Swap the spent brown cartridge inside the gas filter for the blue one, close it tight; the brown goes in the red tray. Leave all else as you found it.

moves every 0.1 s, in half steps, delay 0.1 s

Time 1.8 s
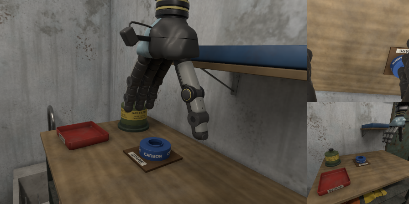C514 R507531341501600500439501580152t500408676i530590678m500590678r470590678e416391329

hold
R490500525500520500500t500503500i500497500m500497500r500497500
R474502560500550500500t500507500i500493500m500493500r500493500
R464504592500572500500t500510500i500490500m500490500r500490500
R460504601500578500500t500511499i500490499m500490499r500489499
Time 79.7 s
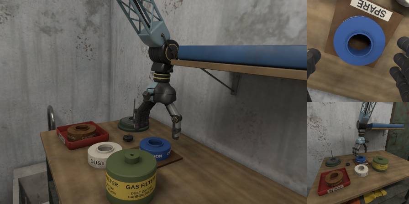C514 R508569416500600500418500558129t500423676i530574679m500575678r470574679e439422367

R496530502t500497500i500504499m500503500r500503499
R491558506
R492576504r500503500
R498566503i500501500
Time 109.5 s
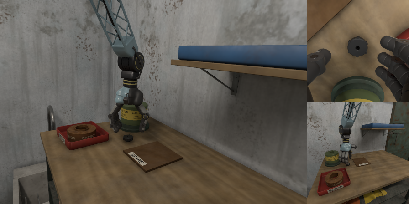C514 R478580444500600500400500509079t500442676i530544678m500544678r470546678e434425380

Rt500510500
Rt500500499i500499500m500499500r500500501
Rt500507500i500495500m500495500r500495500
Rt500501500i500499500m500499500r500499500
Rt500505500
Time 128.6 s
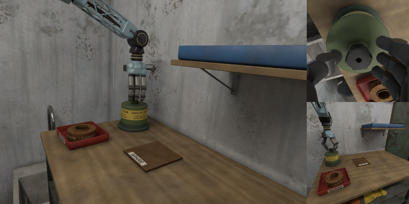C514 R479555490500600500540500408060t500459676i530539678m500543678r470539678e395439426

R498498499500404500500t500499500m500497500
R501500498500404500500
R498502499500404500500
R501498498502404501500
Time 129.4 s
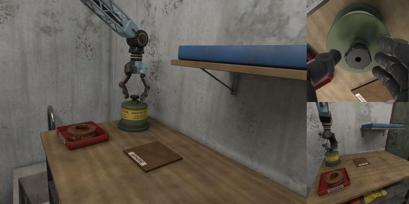C514 R479555490500600500598500519058t500459676i530539678m500540678r470539678e405435418

R502498497502398501500
R501498498502398501500
R503500500502398501500
R500500500500400500500
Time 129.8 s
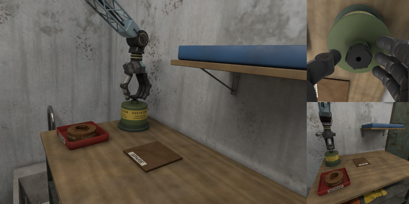C514 R479555490500600500562500579058t500459676i530539678m500540678r470539678e411433413

R501500498500400500500
R501500498500398500500
R501500498500398503500
R500500500500398503500
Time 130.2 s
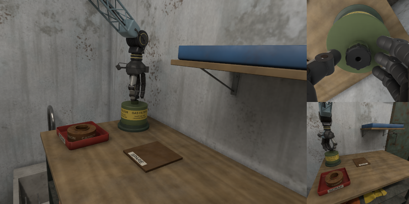C514 R479555490501600500505500600058t500459676i530539678m500540678r470539678e415433409

R503500500502400501500
R503500500502400501500
R500498500500398500500
R499500502500398500500
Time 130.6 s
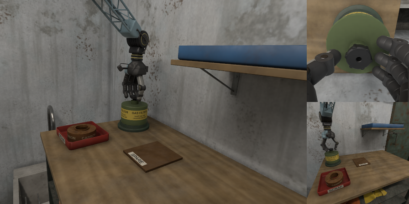C514 R480555490500600500433500574058t500459676i530539678m500540678r470539678e423434403

R499500502500398500500
R502500501502400501500e526510484
R502500501500400503500
R500502500500400503500
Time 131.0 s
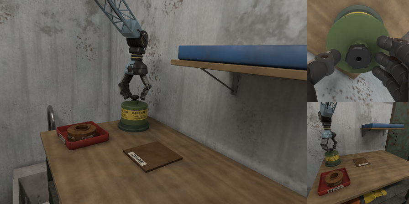C514 R480554490500600500402500521058t500459676i530539678m500540678r470539678e427435400

R500502500500404500500
R500498500501434498500
R497498500500470500500
hold
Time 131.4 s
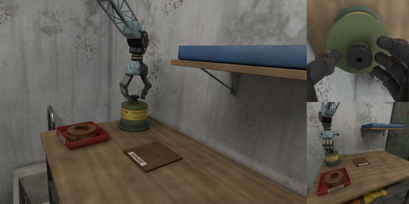C514 R480555490500600500408500460058t500459676i530539678m500540678r470539678e431437397

hold
hold
Rt500503500i500498500m500497500r500498500
Rt500506500i500494500m500494500r500495500
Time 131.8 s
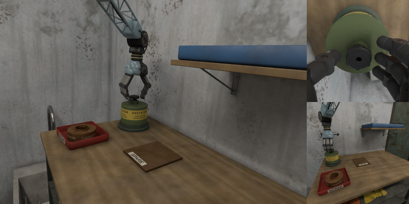C514 R480555490500600499409500458058t500459676i530539678m500539678r470539678e431438397

Rt500509500i500491500m500490500r500491500
Rt500511500i500489500m500489500r500489500
Rt500505499i500498500m500497499r500498500
Rt500513496i500495499m500494498r500496499
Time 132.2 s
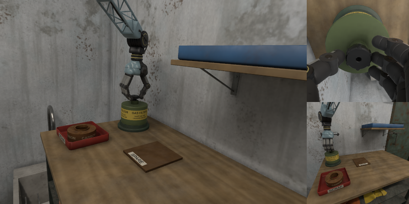C514 R480555490500600499409500458042t500467676i530530678m500532679r470530678e431438397

Rt500521492i500492497m500489496r500493497
Rt500524491i500489497m500486496r500489497
R500498500500514500500t500525491i500488497m500482495r500488497
R500498497500548500500t500523492m500480495r500492499
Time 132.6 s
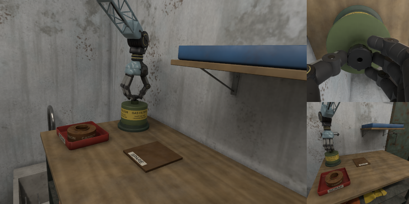C514 R480555490500600499409500458038t500472674i530522675m500533678r470523675e431438397

R500498497501580498500t500521493r500496500
R498498496501596498500t500517495i500500501m500483497r500500501
R498498496498600499500t500513496i500503501m500484497r500503501
R497498498498600499500t500510497i500505502m500486498r500504502
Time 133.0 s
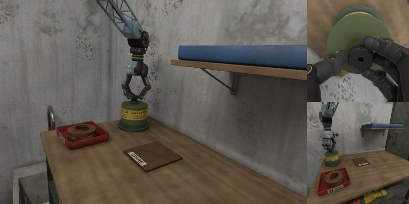C514 R481555490499600500402499519038t500473675i530517675m500535678r470518675e427436400

R497498498498600499500t500507498i500506502m500487498r500505502
R496498499500600497500t500505499i500505502m500488498r500505502
R496500499500602497500t500504499i500504501m500489498r500504501
R496500499498602499500t500503499i500503500m500490498r500504500
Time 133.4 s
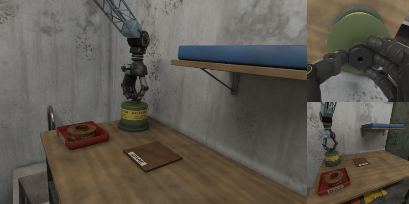C514 R480555489500600500436500577039t500471676i530523677m500534679r470524677e422434404

R498500499498604499500m500489498
R498500499498604499500t500505498
R498500499498602499500t500508498i500499500m500488498r500499500
R498500499498602499500t500512496i500498499m500487497r500497499
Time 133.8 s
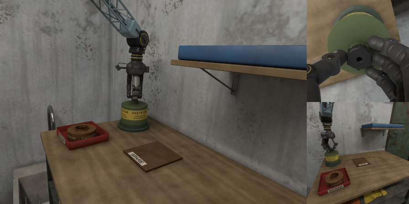C514 R479555489500600500494500600040t500470676i530525677m500533679r470526677e417433408

R498500499498602499500i500497499
R497500500498602499500t500513497m500486497r500497500e461500527
R499500502498602499500t500512497i500498500
R499500502498600499500t500511497
